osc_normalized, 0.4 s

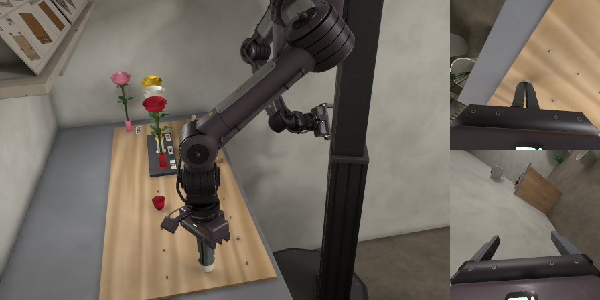R -102 -290 884, -82 -55 -18, -21 57 -79, 110. L 218 596 924, 0 0 -100, 80 -60 0, 5. Base. Camera 13 1258 1552, 20 -86 -46, -98 -21 -4

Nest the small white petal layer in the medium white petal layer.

[0.000, 0.000, 0.000, 0.000, 0.000, 0.000, -1.00, 0.011, -0.011, 0.080, 0.000, 0.000, 0.000, 0.84, 0.000, 0.000, 0.000]
